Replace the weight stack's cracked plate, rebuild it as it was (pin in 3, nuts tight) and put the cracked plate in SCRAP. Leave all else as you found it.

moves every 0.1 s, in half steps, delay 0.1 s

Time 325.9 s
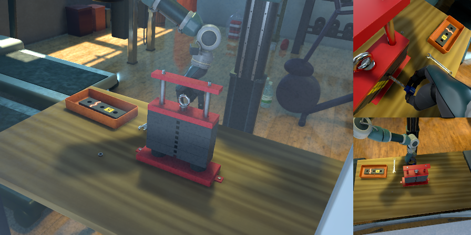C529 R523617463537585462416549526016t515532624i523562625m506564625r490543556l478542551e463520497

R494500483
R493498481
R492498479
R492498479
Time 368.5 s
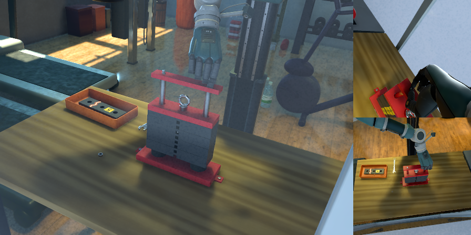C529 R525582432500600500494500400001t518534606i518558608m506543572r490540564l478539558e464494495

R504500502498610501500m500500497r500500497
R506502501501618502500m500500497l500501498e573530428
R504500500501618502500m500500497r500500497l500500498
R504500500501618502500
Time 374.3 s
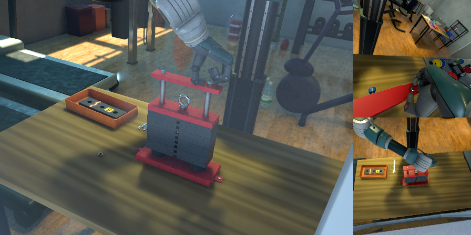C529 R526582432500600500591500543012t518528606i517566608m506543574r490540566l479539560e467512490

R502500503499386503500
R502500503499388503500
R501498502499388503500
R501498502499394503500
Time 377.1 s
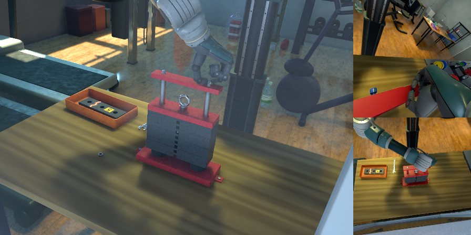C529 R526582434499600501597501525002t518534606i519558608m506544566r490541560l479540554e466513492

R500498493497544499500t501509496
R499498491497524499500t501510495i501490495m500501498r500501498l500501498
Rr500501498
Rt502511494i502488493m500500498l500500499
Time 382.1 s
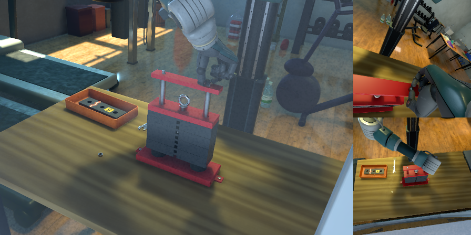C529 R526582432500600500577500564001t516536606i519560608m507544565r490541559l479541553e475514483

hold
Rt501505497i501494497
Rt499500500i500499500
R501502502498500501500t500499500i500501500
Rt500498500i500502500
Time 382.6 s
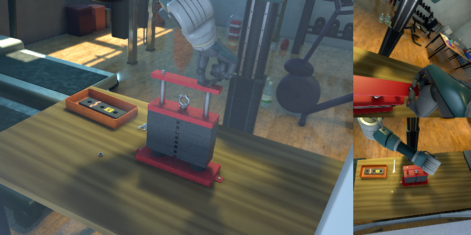C529 R526582432500600500577500563002t516536606i518560608m507545564r490542558l478541552e475514483

R501500502t500497500i500503500
Rt500496501i500503500
Rt500495500i499504500m500499504r500500502l500499502
Rt501496500m500499507l500500503
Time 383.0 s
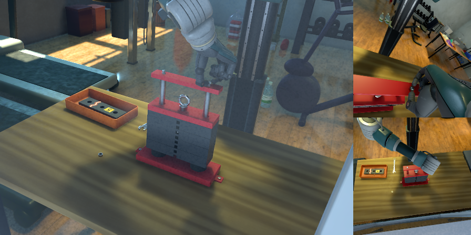C529 R526582432499600500577501563007t516532606i518564608m507545564r490542558l478541552e474514483

Rt501497500m500499507r500499506l500500504
Rm500500505l500500503
R504492502i500499500m500500503r500501503
R506480501m500500502r500500502l500500502
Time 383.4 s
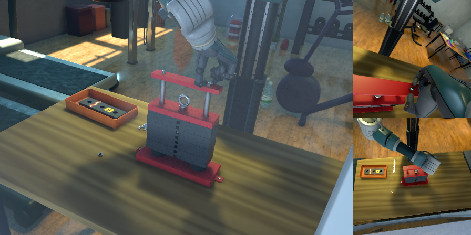C529 R526582432499600500577501563011t517529606i517566608m507543572r490541563l478541556e474514483

R498472501502492499500r500500502
R483472503502478499500r500499502
R458474505501458502500m500500501l501499501
R432476505499440503500
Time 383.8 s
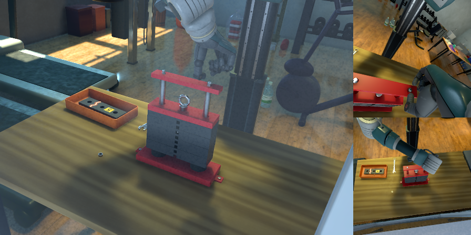C529 R522576432500600500566500575011t517528606i517565608m507543574r490541566l478541558e475510482

R407480506500430500500
R388486509500426500500e501466497
R378500513501428502500l500499501
R376518514501434502500
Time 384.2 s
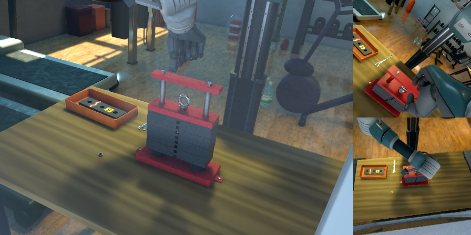C529 R502573433500600500526500597011t517528606i517565608m507543574r490540566l478540559e475506482

R380540516501438502500
R387560516501444502500e491488508
R401578520499448503500
R415590518498452501500
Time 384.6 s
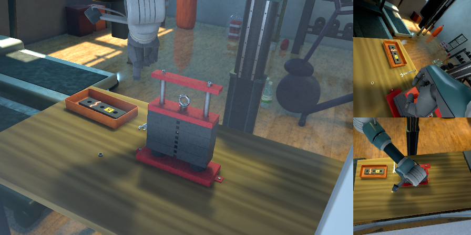C529 R477583436500600501483499599011t517528606i517565608m507543574r490540566l478539560e472504485

R428604521500454500500
R437612520499456503500
R449620520499458503500
R461624520498460501500
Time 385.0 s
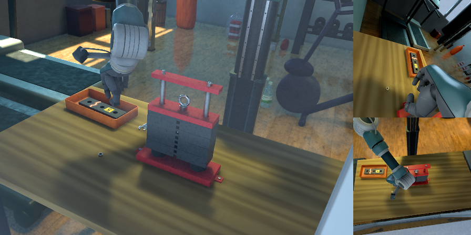C529 R462605440500600501452499587011t517528606i517565608m507543574r490540566l478539560e470512487

R471624521498462501500
R477624519498464501500e516586511
R483618518498468501500e522590512
R491604515498474501500e529580508
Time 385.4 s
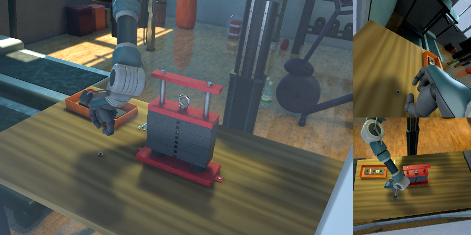C529 R455631444500600501430499571011t517528606i517565608m507543574r490540566l478539560e473527488

R496578509498482501500
R500554507498488501500
R500530504
R502512503500498500500
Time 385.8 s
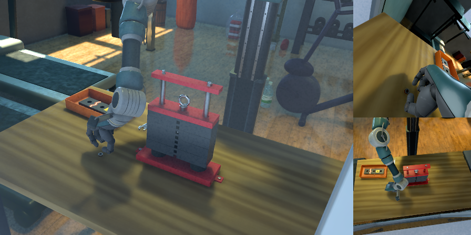C529 R453646446500600501421499562011t517528606i517565608m507543574r490540566l478539560e478540489

R504502502
hold
hold
R502508499498504501500
R502518499498508501500
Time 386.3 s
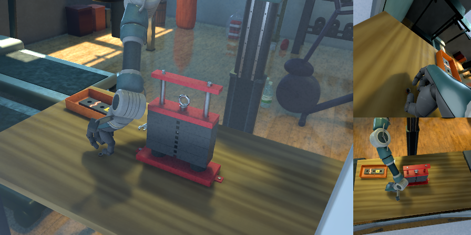C529 R453647446500600501421499562011t517528606i517565608m507543574r490540566l478539560e479541490

R503520501
R503514501500502500500
R504508502
hold
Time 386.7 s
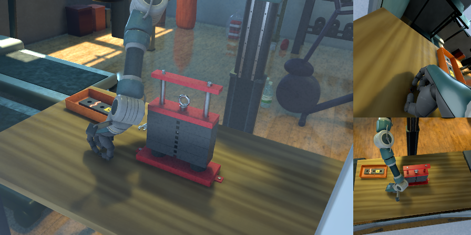C529 R453651446500600501424500565011t517528606i517565608m507543574r490540566l478539560e484546489

hold
Rt500503500i500497500
Rt501505500i501495500
Ri501495500
Rt500503500i501495500
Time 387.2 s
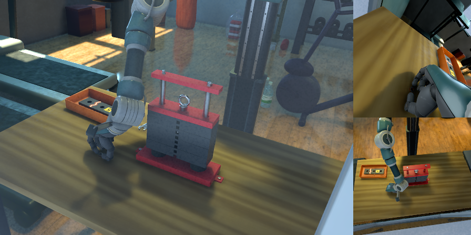C529 R453652445500600501424500565007t517531607i518563608m507543574r490540566l478539560e484546489

Ri501495500
Rt499502500i500495500
Rt500499499i500499499
Rt501502498i500498498m500500498r500500498l501500498
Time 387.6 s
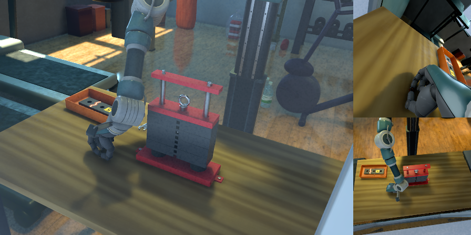C529 R453652445500600501424500565002t517533607i518558609m507543574r490540566l478539560e484546489

Rt501505497i501496497m500500497r500500497
Rm500500497l501501497
Rt500506498i501494498m500500497r500500497
R501490502i501493497m500500497r500500497l501501498
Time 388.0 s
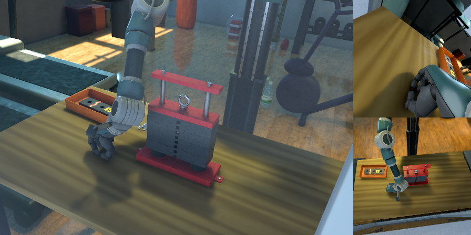C529 R454652445500600501424500565002t518534606i519558608m507543572r490540563l479539557e484546489

R501482502m500500497l500500498
R501472502m500500497r500500497l500500498
R500460500
R497438499m500500497r500501497l500501498
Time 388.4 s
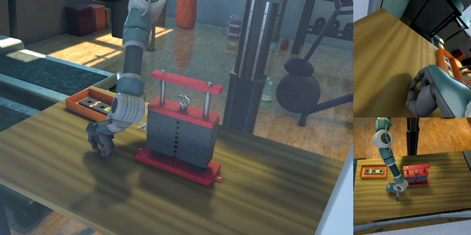C529 R453649445500600500424500565002t518534606i518557608m507543568r490540560l479540555e481543489

R497416499500496500500
R498392501500488500500m500500497r500501498l500501498
R503376501500478500500
R511368503502464499500
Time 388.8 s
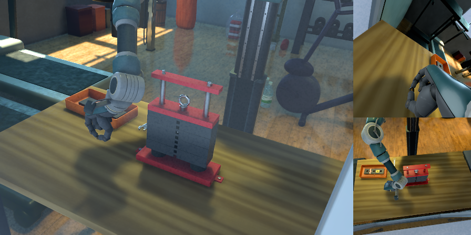C529 R452628445500600500420500560002t518534606i518557608m507543564r490541557l478541552e466523494

R523366507502450499500m500501499r500501499l500501499e445410551
R536370508500430500500e447412566
R549378510500410500500
R561394511502398499500e458442583
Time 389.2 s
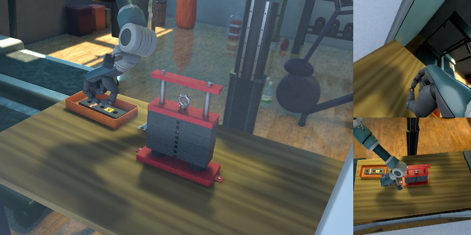C529 R456604446500600500404500529002t518534606i518557608m507544563r490542556l478542551e457508503

R571410512502390499500
R577430510500388500500
R582444507500388500500e477488580
R588458504500388500500
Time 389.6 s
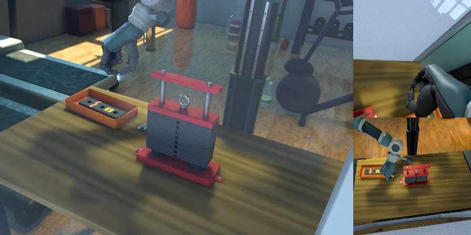C529 R469584448499600500412500453002t518534606i518557608m507544563r490542556l478542551e450496520

R588466501500390500500e487506562
R585476496500400500500
R577486494501414497500
R561496492501436497500
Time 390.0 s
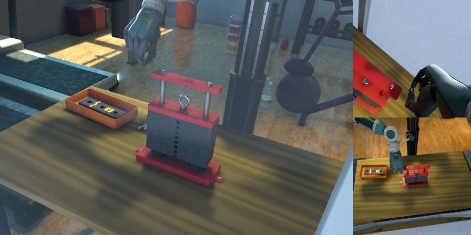C529 R487576448498600501471500404002t518534606i518557608m507544563r490542556l478542551e447496532

R545504493499458498500e502504492
R526514496499478498500e500518496
R512518500e497520502
R504514502e498516504
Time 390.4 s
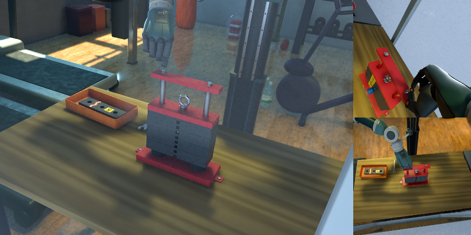C529 R496577447498600500506500400002t518534606i518557608m507544563r490542556l478542551e447496531

Re499510503
hold
hold
R502502499
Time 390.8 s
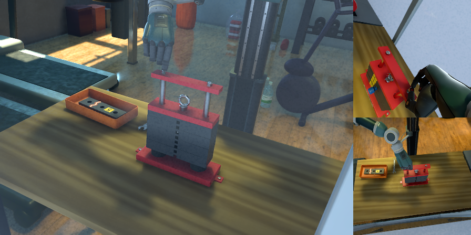C529 R496579447499600500506500400002t518534606i518557608m507544563r490542556l478542551e447498531

R501504497
R501504497
hold
hold
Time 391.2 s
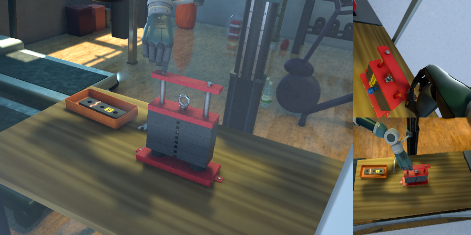C529 R496579446499600500506500400002t518534606i518557608m507544563r490542556l478542551e447498531

hold
R506504501
R506508501
R503510501
R503508501
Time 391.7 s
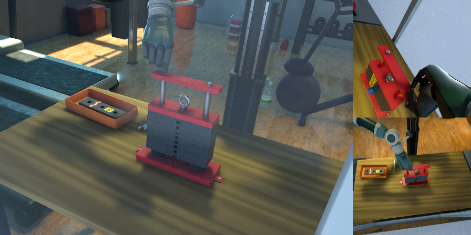C529 R496580446499600500506500400002t518534606i518557608m507544563r490542556l478542551e447499530

hold
R503504501503500501500
hold
hold
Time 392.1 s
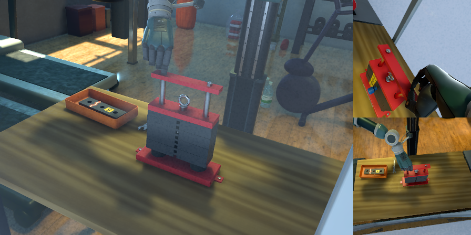C529 R496581446499600500506500400002t518534606i518557608m507544563r490542556l478542551e447499530

R504502502500510500500t501507497i501493496m500501500r499501499
R505502504500522500500i501492496
R503502505500542500500t501508496
R506504506500564500500
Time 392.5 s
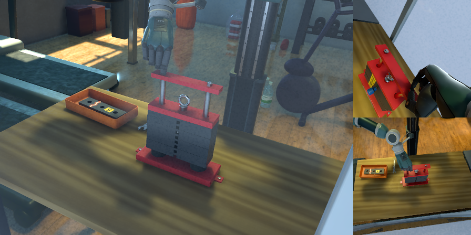C529 R496581446499600501499501400003t518533607i518557608m507545563r490543556l478542551e447500530

R506504506500588500500
R505504504500606500500e525524416
R507504503501614502500
R507502503501616502500
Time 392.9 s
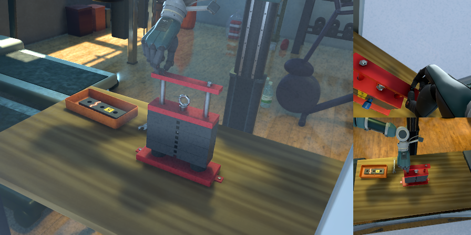C529 R496581447500600500443500418003t518534606i518557608m507545563r489543556l478542551e450505518

R507502503501616502500
R508504502503616501500e553498412
R508504502503616501500e558450412
R508502502501616502500
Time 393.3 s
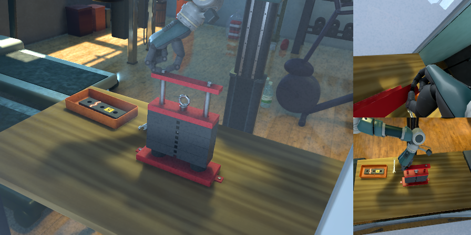C529 R497581447501600500401501489002t517534606i518558608m507545563r489543556l478542551e460509499

R508500502501616502500
R507500500500616500500
R507500500500616500500
R507500500500616500500
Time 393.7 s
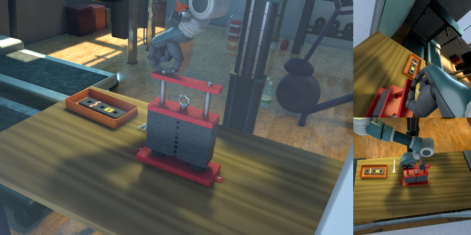C529 R497581447500600500426500567002t518534606i518558608m507545563r489543556l478542551e467509490

R506500499500616500500e508442486
R506500499500614500500
R503498498501616502500e482468516
R503500501501616497500t501505499i502490494
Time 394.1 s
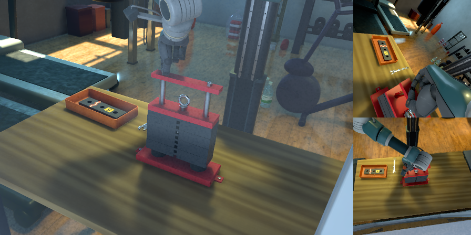C529 R498582447499600500500500600001t518535605i518558609m507545563r489543556l478542551e468505489

R502500499500614500500
R503498501500614500500
R503498501500614500500
R501498502500614500500
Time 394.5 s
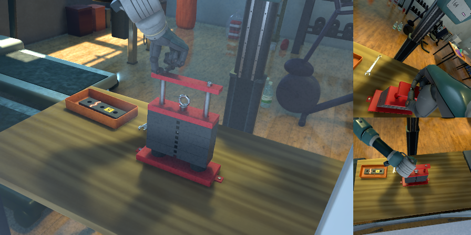C529 R497582446499600500575501566002t518534606i518557609m507545563r489543556l478542551e459505499

R501500502500614500500
R501500502500612500500
R502500503498606501500
R502500503498600501500
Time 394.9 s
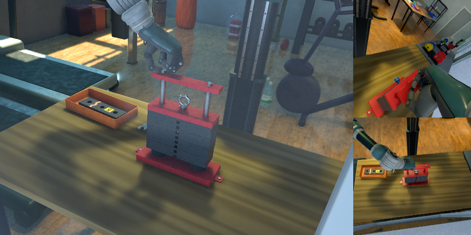C529 R497582446499600501599501488002t518534606i518557609m507545563r489543556l478542551e450504518

R504498502497572499500
R507498503497532499500
R507498503
hold
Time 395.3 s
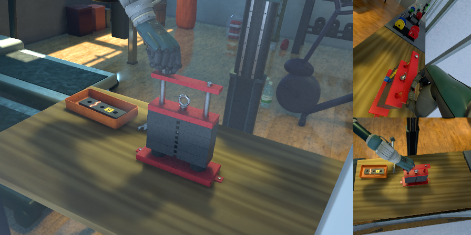C529 R497582446500600500580500440002t518534606i518557609m507545563r489543556l478542551e448500527

R507498503500498500500
R505498504500496500500t500503499i501496497
R503498505499492503500t500499500i500501500
R502498503499480503500
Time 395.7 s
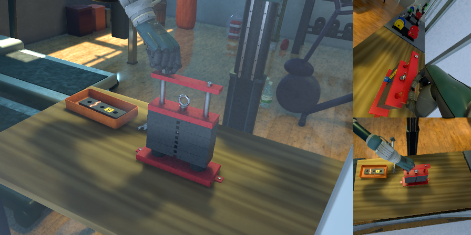C529 R497582446500600500580500440002t517534606i518557609m507545563r489543556l478542551e448500528

R504498502500464500500t500498501i500501500
R503500501500436500500t500497500i500502499
R503500501501406502500t500496500i499503499
R504500500500388500500t500495500i499508499m500499505r500499502l500500502
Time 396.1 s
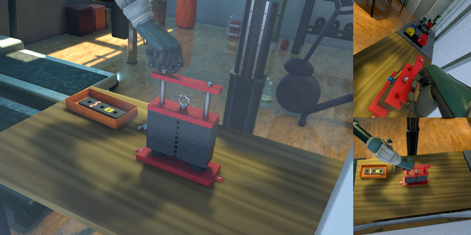C529 R497582447499600500594501465005t517532606i518560609m507545563r489543556l478542551e448503524

R507500500500384500500t500497500i499507498m500498507r500498506l501498505
R506500501500382500500t500499500i500503499m500498508r500499505l501497506e546504407
R504498502500382500500m500500506r500499503l501499503
R504498502501382502500r501498503l500500502
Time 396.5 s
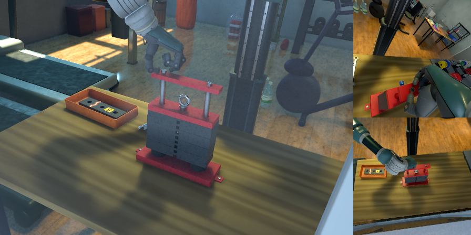C529 R497582446500600500589500546012t517528606i517567607m507543570r490541561l478540555e456507505

R502498503499382503500m500500502r501498503l500500502
R502498503499382503500r500499503e545482441
R502498503499382503500
R501500502499380503500r500501501l501500501
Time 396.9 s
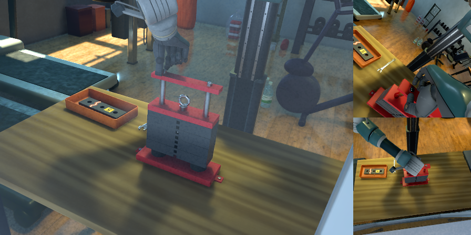C529 R497582447501600500523500597011t517528606i518566607m507543574r490539564l478540558e466505491

R499500503499380503500r500501501
R499498503501382502500r500501501
R501498502500384500500l500499501e503462501
R501500502500384500500r500500501
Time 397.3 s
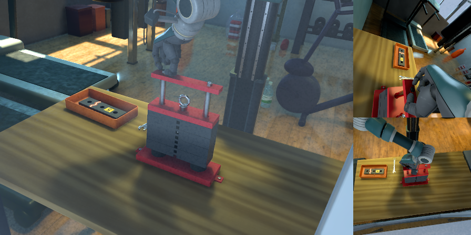C529 R497582447500600500440500580011t517528606i518566607m507543574r490540565l479540559e470500487

R501500502498382501500
R501500502500382500500
R501498502500384500500e472464541
R503498501500384500500e457480560
